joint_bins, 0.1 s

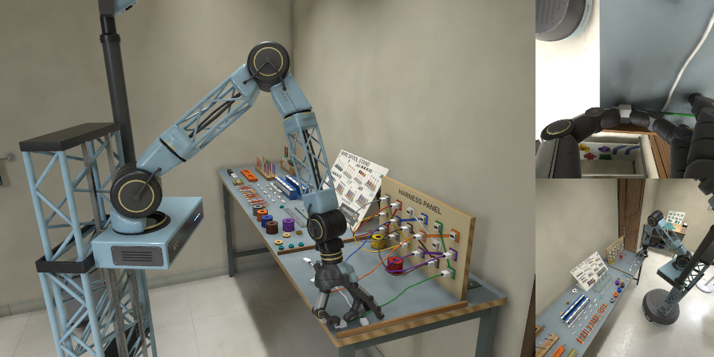R joints -22 47 -26 123 54 8 -77, 629 -52 13, 16 -19 -97, 87 49 4, 12, tips 0 -19 157, 30 108 169, 0 17 160, -30 105 172. Torso joints 566. Base. Camera 555 -996 719, -12 95 -29, 99 11 -4

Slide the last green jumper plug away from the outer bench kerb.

118 130 121 129 131 131 139 0 128 128 128 128 126 129 128 128 128 128 127 128 128 128 128 128
